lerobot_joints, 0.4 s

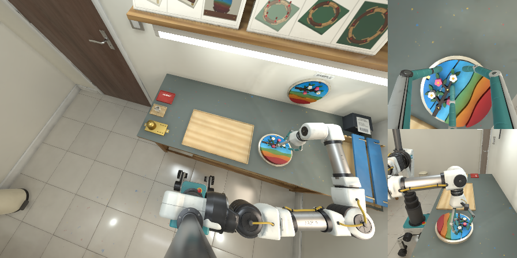R joints 102 86 -93 94 -98 89 14, 489 -544 43, 6 -14 -99, -99 10 -7, 59, tips 0 -36 199, 31 18 200, -31 18 200. Torso joints 247. Base. Camera 148 -1 944, 35 7 -93, 18 -98 -1
{"j1.pos": 102.2, "j2.pos": 85.6, "j3.pos": -93.2, "j4.pos": 94.0, "j5.pos": -98.2, "j6.pos": 89.0, "j7.pos": 14.1, "grip.pos": 34, "thumb_x.pos": 0.0, "thumb_y.pos": -36.3, "thumb_z.pos": 199.3, "index_x.pos": 31.3, "index_y.pos": 18.1, "index_z.pos": 199.6, "middle_x.pos": -31.1, "middle_y.pos": 18.0, "middle_z.pos": 199.7, "t1.pos": 246.7, "forward.pos": 0.0, "left.pos": 0.0, "turn_left.pos": 0.0}

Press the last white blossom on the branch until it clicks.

{"j1.pos": 102.1, "j2.pos": 85.2, "j3.pos": -93.1, "j4.pos": 93.4, "j5.pos": -98.2, "j6.pos": 88.7, "j7.pos": 14.0, "grip.pos": 34, "thumb_x.pos": 0.0, "thumb_y.pos": -36.0, "thumb_z.pos": 199.3, "index_x.pos": 31.6, "index_y.pos": 18.0, "index_z.pos": 199.5, "middle_x.pos": -31.3, "middle_y.pos": 18.0, "middle_z.pos": 199.7, "t1.pos": 246.7, "forward.pos": 0.0, "left.pos": 0.1, "turn_left.pos": 0.0}
